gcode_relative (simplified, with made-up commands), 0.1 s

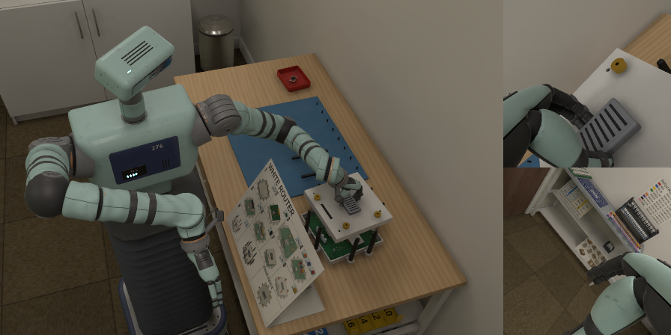R 477 41 348, 0 0 -100, 100 0 0, 81, tips 13 -10 103, 18 89 104, 3 90 105. L 275 579 172, 3 -1 -100, 1 -100 1, 38, tips 13 -13 105, 18 -64 105, 3 -64 105. Base. Camera 1029 -122 1405, -61 28 -74, 40 92 2

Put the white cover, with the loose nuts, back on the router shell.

T2 G91 G1 X0.0 Y-0.7 Z-16.5 A0.0 B0.0 C0.0 S22.8
